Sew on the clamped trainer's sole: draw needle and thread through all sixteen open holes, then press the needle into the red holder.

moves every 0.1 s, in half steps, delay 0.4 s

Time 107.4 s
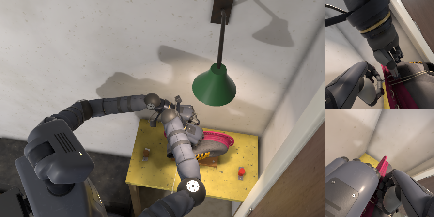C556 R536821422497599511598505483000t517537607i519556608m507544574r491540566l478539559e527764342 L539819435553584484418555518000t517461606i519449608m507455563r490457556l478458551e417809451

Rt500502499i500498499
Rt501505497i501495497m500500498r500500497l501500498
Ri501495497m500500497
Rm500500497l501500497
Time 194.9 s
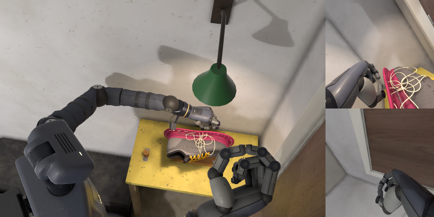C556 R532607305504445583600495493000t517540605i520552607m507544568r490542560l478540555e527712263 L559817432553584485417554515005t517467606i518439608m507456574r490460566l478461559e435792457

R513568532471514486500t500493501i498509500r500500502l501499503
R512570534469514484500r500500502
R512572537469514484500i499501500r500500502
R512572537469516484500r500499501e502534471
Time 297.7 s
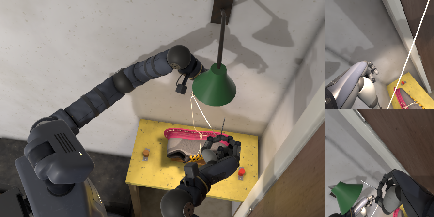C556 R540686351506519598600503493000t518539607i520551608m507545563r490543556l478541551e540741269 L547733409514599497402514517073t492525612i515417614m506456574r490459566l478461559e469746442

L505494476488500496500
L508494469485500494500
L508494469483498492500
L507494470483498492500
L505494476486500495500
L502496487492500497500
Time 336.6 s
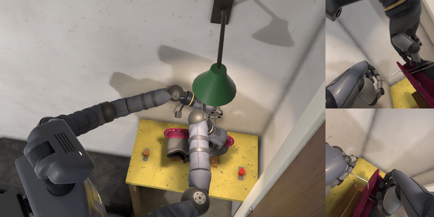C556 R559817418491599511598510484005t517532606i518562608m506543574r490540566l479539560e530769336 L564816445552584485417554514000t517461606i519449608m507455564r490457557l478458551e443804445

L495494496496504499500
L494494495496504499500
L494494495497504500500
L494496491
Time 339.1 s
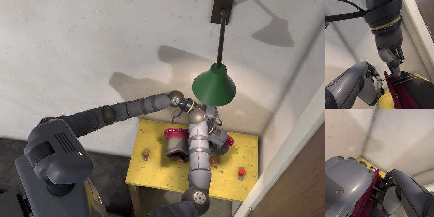C556 R559817418491599511598510483005t517532606i518562608m506543574r490540566l479539560e530769336 L562816431549582471419555518000t517461606i519449608m507455564r490457557l478458551e443807442

R501498498t500504500i500496500
Rt500505500i500495500
Ri501495500
Ri501495500
Ri501495500
Rt500501500i500495500
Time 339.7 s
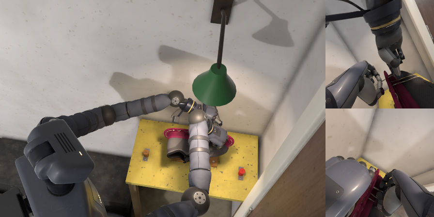C556 R559817418491599511598510483002t517534606i518560608m506543574r490540566l479539560e530769336 L562816431549582471419555518000t517461606i519449608m507455564r490457557l478458551e443807442

Rt500502500i500495499
Rt500499500i500495498
Rt501502499i501497498
Rt501505497i501496497m500500498r500501498l500500498
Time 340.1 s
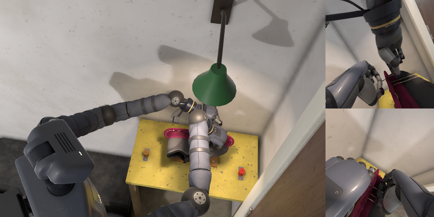C556 R559817418491599511598510484000t517537606i519553608m506543574r490540566l479539560e530769336 L562816431549582471419555518000t517461606i519449608m507455564r490457557l478458551e443807442

Rm500500497r500500497
Rm500500497l501500497
Rm500500497r500500497
Rm500500497r500500497l501501498
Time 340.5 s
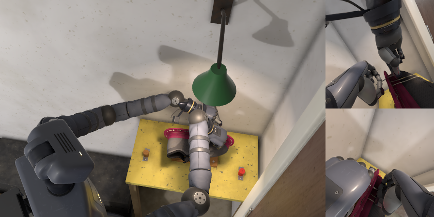C556 R559817418491599511598510483000t517537607i519551608m506543574r490540566l479539560e530769336 L562816431549582471419555518000t517461606i519449608m507455564r490457557l478458551e443807442

Rm500500497l500500498
Rm500501498r500501498l500501498 Lt502489494i503512491m500500499r499499499
R500498500
R500494500m500500501r499501500l500501500
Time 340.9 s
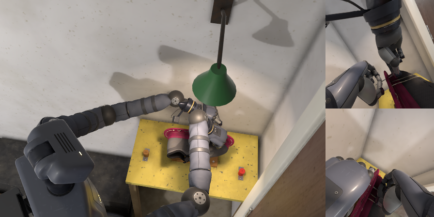C556 R559817418491599511598510483000t518538606i520550607m506543570r490540562l479539556e530769336 L562816431549582471419555518000t517461606i519449608m507455564r490457557l478458551e443807442

Rr499500501l500500501
hold
Ri500496498r500500501
Rt501505498i501495498
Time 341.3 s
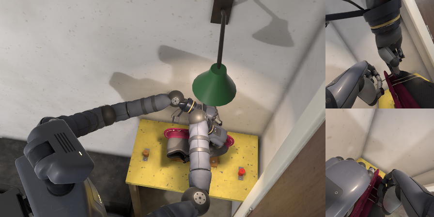C556 R559816418491599511598510483000t518539606i520550607m507544567r490541560l479540554e531769336 L562816431549582471419555518000t517461606i519449608m507455563r490457556l478458551e443807442

Ri501495497m500500499r500501499l500500499
Rt500504499i501496498
Rt500504498
Rt501505498i501495497l501500500
Rt501506497i501494496
R500498500
R500496500t501507496i501493495l500500499
Rt501508496m500501499r500500499
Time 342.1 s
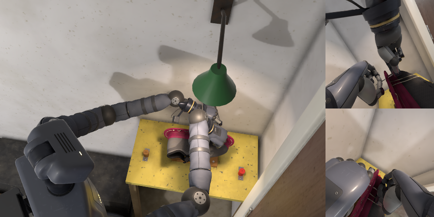C556 R559816418491599511598510483000t518539606i520550608m507544568r490542560l478540555e531769336 L562816431549582471419555518000t517461606i519449608m507455563r490457556l478458551e443807442

Ri501492495
hold
Rt501510495i502491494m500500498r500501498l500501499
hold
Rt501511494i502489493m500500498l500501499
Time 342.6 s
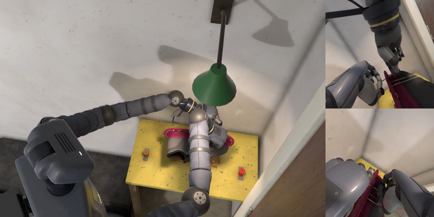C556 R559816418491599511598511483000t518539606i520550608m507544567r490542559l478540554e531768336 L562816431549582471419555518000t517461606i519449608m507455563r490457556l478458551e443807442

hold
Rt502512493i503488492m500500498r500501499l501500499
Lt501491495i502510493
Lt501496498i501504497
R498500499 Lt500501500i500499500
Lt500502500i499498500
Lt500504500i499496500
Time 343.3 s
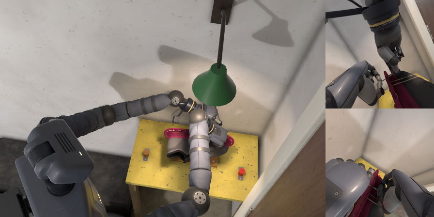C556 R559816418491599511598510483000t517539607i519550608m507544563r490543557l478542552e531768336 L562816431549582471419555518000t518461606i519449608m507455563r490457556l478458551e443807442

Lt500505500i499495500
Rt501511494i502490493r500500499l500500499 Lt500506501i499492500m500500502r500500503l500500502
Rt501507496i502493495m500500501r500499500l500499500 Lt500503500m500502507r500502506l501502505
Rt501505498i501495497m500500503r500499502l500499501 Lm500502508r501504505l500501503
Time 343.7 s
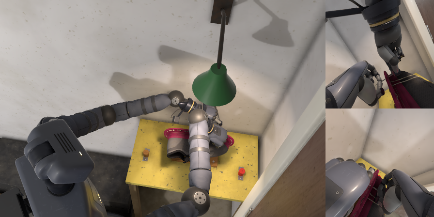C556 R559816418491599511598510483000t517539607i519550608m507544563r490543557l479542552e531768336 L562816431549582471419555518000t518462606i519447608m507455563r490457556l478458551e443807442

Rm500500504r500499503l501499503 Lm500501507r500502505l501502505
Lm500499505r500499503
Rm500500503r500499503l500500503 Lm500500502r500499503
R501498496 Lm500499502r500500502l500500502
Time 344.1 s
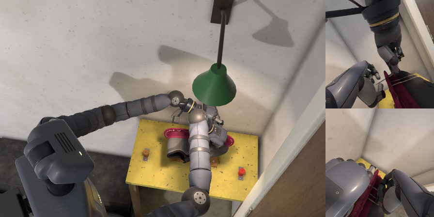C556 R559816418491599511598510483000t517539607i519550608m507544564r490542557l478541552e531768336 L562816431549582471419555518004t518467607i518439608m507457569r490459561l478460555e443807442

R498498483
R494500468e520500467 Lr500501501
R491500446e530502447
R490498430e533504432
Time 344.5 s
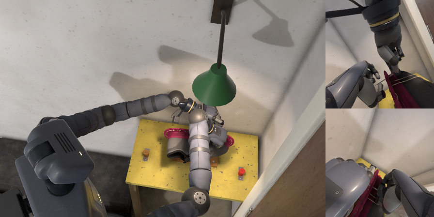C556 R559816418491599511598510484000t517539607i519550608m507544568r490541561l478540555e531768335 L562816431549582471419555518004t518467606i518439608m507457573r490459565l479461559e443807442

R488490426503500500500
R486476432506500499500
R489456449511500498500 L502492497507494500500
R491436466517500498500 L508486496513486500500
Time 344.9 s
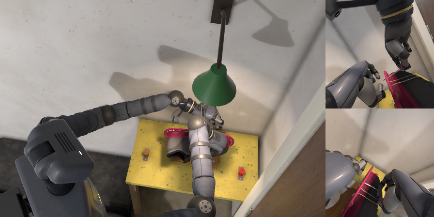C556 R557816407492599512598510483000t517539607i519550608m507544568r490541561l478540556e537769325 L562816431549582471419555518005t518467606i518439608m507456574r490460566l478461560e443807442

R492420477521500498500 L511488496514484498500
R493414482522500497500 L512498494511488498500
R496412485522500497500e510470463 L512508494507494498500
R495414486522500497500e509468464 L511516496
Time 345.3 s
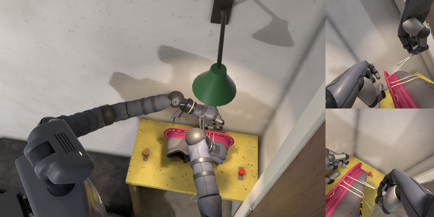C556 R555807396494598520598510484000t517539607i519550608m507544568r490541561l478540556e542768310 L563814431551583477418555516005t518467606i518439608m507456574r490460566l478461560e443806443

R494414485525500496500 L506514499500498500500
R494414485525500496500
R494412485524500495500m499500501l501499500
R494414485524500495500
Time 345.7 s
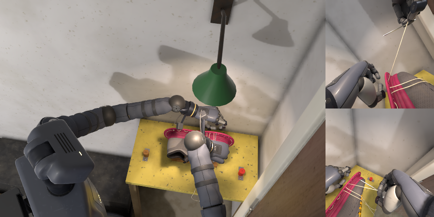C556 R554788393496593537599510486000t517539607i519550608m507544568r490541561l478540556e544762302 L566816430553584485418555515005t518467606i518439608m507456574r490460566l478461560e444807441

R495414484522500497500
R494414481522500497500i501495496e504474471
R491416476525500496500 L500500500
R490418470525500496500
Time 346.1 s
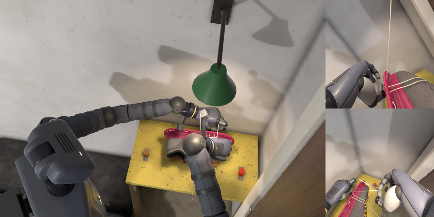C556 R553766390499583555599509488000t517539607i519550609m506544569r490541561l479540556e545759296 L566816430553584485417555514005t518467606i518439608m507456574r490460566l478461560e444808441

R492420464522500497500
R492422461521500496500
R490422457521500496500
R489424454522498497500e494480458
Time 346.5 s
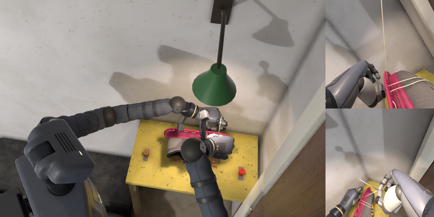C556 R551750386501574568599508489000t517539607i519550608m506544569r490541561l479540556e545754290 L566817430553584485417555514005t518467606i518439608m507456574r490460566l478461560e444807441

R489424454522498497500
R491424453522500497500
R489426454522500497500
R489426454521500496500
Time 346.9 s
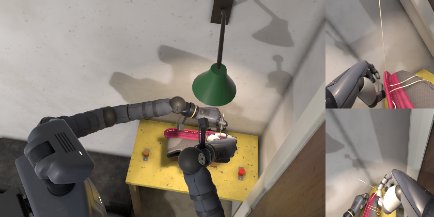C556 R550733378503562579599507491000t517540607i519550608m506544569r490541561l479540556e544751282 L566817431553584485417555514005t518467606i518439608m507456574r490460566l478461560e444807441

R489426454521500496500
R489426454521500496500
R489426454522500497500
R489426454522500497500
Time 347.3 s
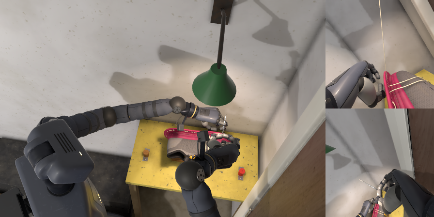C556 R548716368504548588599506492000t517540607i519550608m506544569r490541561l479540556e543748275 L566817430553584485417555514005t518467606i518439608m507456574r490460566l478461560e444807441

R489426454522500497500e489480474
R490426457521500496500e490478480
R488426456521500496500
R488426456522500497500
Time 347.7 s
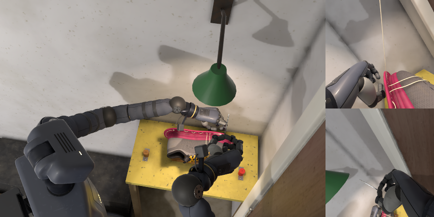C556 R545699358506533594600505493000t517540607i519550608m506544569r490541561l479540556e541745270 L566816430553584485417555514005t518467606i518439608m507456574r490460566l478461560e444807441

R491426456522500497500
R492426457521500496500
R491428458521500496500
R488426459522500497500
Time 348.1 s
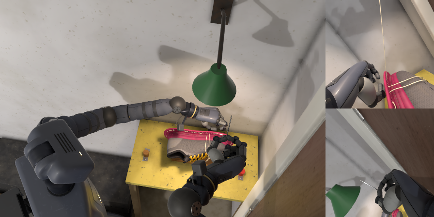C556 R543682349506517598600503493000t517540607i519550608m506544569r490541561l479540556e540741266 L566816430553584485417555514005t518467606i518439608m507456574r490460566l478461560e444807441

R490426457522500497500
R488426456524500495500
R490426457524500495500
R490426457521500496500
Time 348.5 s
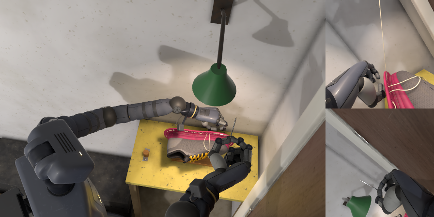C556 R541666340506501600600502493000t517540607i519550608m506544569r490541561l479540556e538736266 L566816430553584485417555514005t518467606i518439608m507456574r490460566l478461560e444807441

R490428457521500496500e490470497
R490428457522500497500
R490426457522502497500
R488426459522500497500
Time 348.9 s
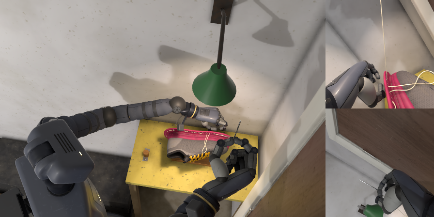C556 R539647329506483598600499494000t517540607i519550608m506544569r490541561l479540556e537731267 L566816430553584485417555514005t518467606i518439608m507456574r490460566l478461560e444807441

R490426460522500497500
R490426460522500497500
R490432460521500496500
R490438463518502496500
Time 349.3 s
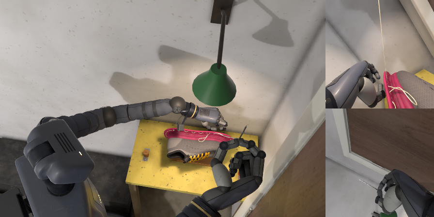C556 R537632321506469595600498493000t517540607i519550608m506544569r490541561l479540556e535724267 L566816430553584485417555514005t518467606i518439608m507456574r490460566l478461560e444807441

R493452472515502496500
R496468482511500498500
R497484490
R500494497
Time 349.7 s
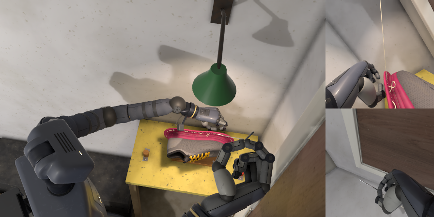C556 R535617312505455589600496493000t517540607i519550608m506544569r490541561l479540556e532716270 L566817430553584485417555514005t518467606i518439608m507456574r490460566l478461560e444807441

hold
hold
hold
hold
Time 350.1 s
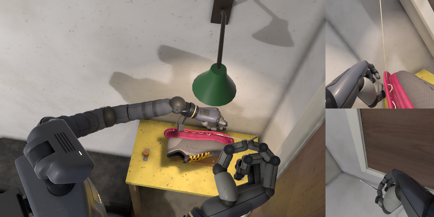C556 R535612310504451587600496493000t517540607i519550608m506544569r490541561l479540556e531714270 L566816430553584485417555514005t518467606i518439608m507456574r490460566l478461560e444807441

hold
hold
hold
hold
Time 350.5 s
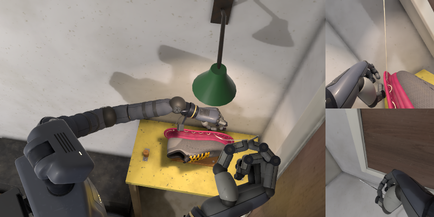C556 R535612310505451587600496493000t517540607i519550608m506544569r490541561l479540556e531714270 L566816430553584485417555514005t518467606i518439608m507456574r490460566l478461560e444807441

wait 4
R498490493503500500500
R496482489506500499500
R496486492
R500494497503500500500
hold
L500500500
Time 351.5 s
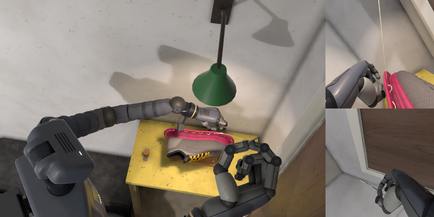C556 R534610308504449586600496493000t517540607i519550608m506544569r490541561l479540556e530713271 L566817430553584485417555514005t518467606i518439608m507456574r490460566l478461560e444807441

R498500499
hold
hold
hold
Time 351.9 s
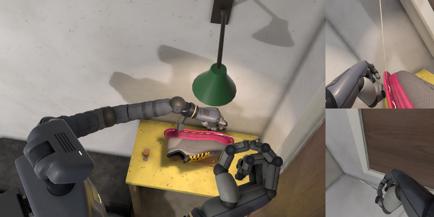C556 R534610308504448585600496493000t517540607i519550608m506544569r490541561l479540556e530713271 L566817430553584485417555514005t518467606i518439608m507456574r490460566l478461560e444807441

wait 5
R501514508494500501500
R503534520489500502500e507518488
R507556530483500502500
R510574540479500504500
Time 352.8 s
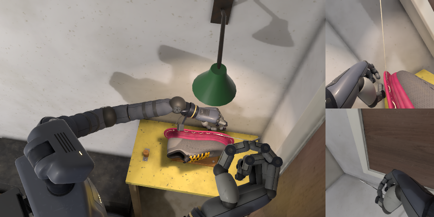C556 R534610308504448585600496493000t517540607i519550608m506544569r490541561l479540556e530713271 L566817430553584485417555514005t518467606i518439608m507456574r490460566l478461560e444807441

R511584548475500504500
R511588551472500504500
R510590553474500505500
R510590553474500505500
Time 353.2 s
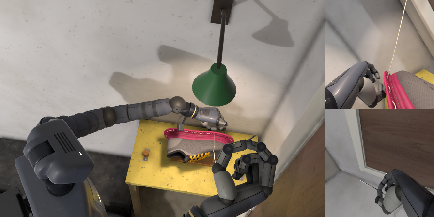C556 R535619313505456590600497493000t517540607i519550608m506544569r490541561l479540556e533719269 L566816430553584485417555514005t518467606i518439608m507456574r490460566l478461560e444807441

R511590551472500504500e508536489
R511590551472498504500e507534488
R511590551474498505500e508534493
R512590554474500505500e507530498
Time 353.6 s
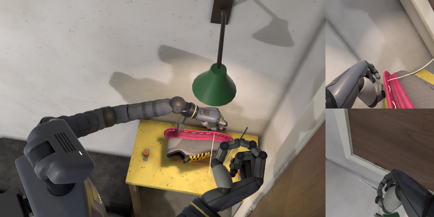C556 R538639325507474596600499493000t517540607i519550608m506544569r490541561l479540556e536728267 L566817430553584485417555514005t518467606i518439608m507456574r490460566l478461560e444807441

R512588554472500504500
R510588553472500504500
R510590553474500505500
R512590554474500505500
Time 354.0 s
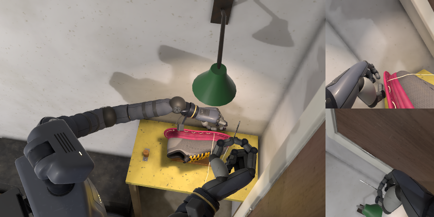C556 R541660336507494600600501493000t517540607i519550608m506544569r490541561l479540556e538736265 L566817430553584485417555514005t518467606i518439608m507456574r490460566l478461560e444807441

R512588554472500504500
R512588554472500504500
R511590556474500505500
R511590556474500505500e507514518
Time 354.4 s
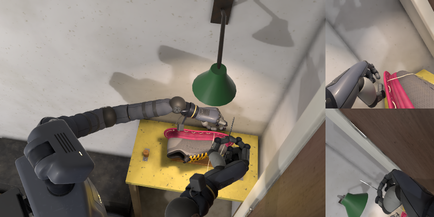C556 R543680348507514599600503493000t517540607i519550608m506544569r490541561l479540556e540741267 L566816430553584485417555514005t518467606i518439608m507456574r490460566l478461560e444807441

R512590554474500505500
R510590553474500505500
R512590554474500505500
R512590554472500504500
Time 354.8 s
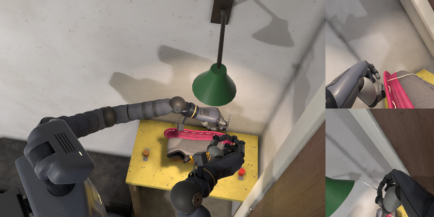C556 R546701360506534594600504492000t517540607i519550608m506544569r490541561l479540556e542745271 L566816430553584485417555514005t518467606i518439608m507456574r490460566l478461560e444807441

R512590554472500504500
R511590556474500505500
R512592554474500505500
R513592550472500504500e504512538
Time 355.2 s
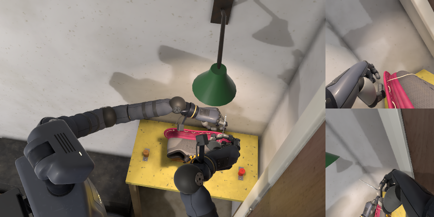C556 R548721371504552585599507491000t517540607i519550608m506544569r490541561l479540556e543749278 L566816430553584485417555514005t518467606i518439608m507456574r490460566l478461560e444807441

R513596542472500504500
R514598535474500505500
R516600529472500504500
R515600526471500506500
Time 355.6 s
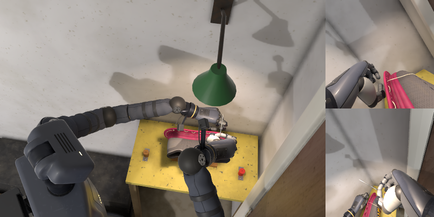C556 R551742383502569573599508490000t517540607i519550608m506544569r490541561l479540556e545753287 L566816430553584485417555514005t518467606i518439608m507456574r490460566l478461560e444807441

R515602524471500506500e498522533
R516604522472500504500e496518535
R517604520472500504500
R516604522471500506500
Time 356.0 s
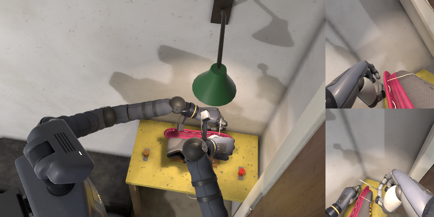C556 R554764389499582557599509488000t517540607i519550608m506544569r490541561l479540556e545759295 L566817430553584485417555514005t518467606i518439608m507456574r490460566l478461560e444807441

R514602528472500504500
R512600531472500504500
R511592536475500504500e483518562
R509582534479500502500e481516558
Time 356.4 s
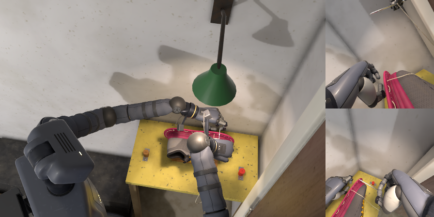C556 R557788394495593537599510486000t517540607i519550608m506544569r490541561l479540556e544764303 L566817430553584485417555514005t518467606i518439608m507456574r490460566l478461560e444807441

R507560528484500501500e481516551
R503538520490500503500e486510535
R502518511
R500506503
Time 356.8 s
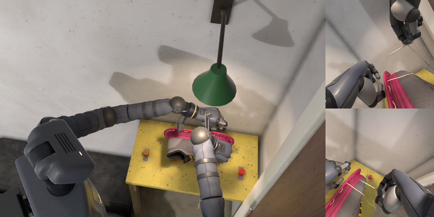C556 R560809400492598518598511484000t517540607i519550608m506544569r490541561l479540556e540769316 L566817431553584485417555514005t518467606i518439608m507456574r490460566l478461560e444807441

hold
hold
hold
hold
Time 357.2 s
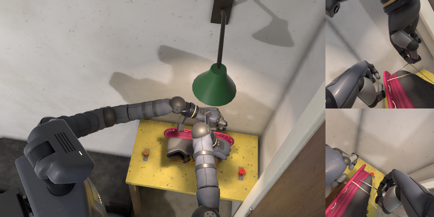C556 R561817404491599511598511484000t517540607i519550608m506544569r490541561l479540556e538770321 L566817431553584485417555514005t518467606i518439608m507456574r490460566l478461560e444807441

R500500500498502499500
hold
R499498502500500500500
hold
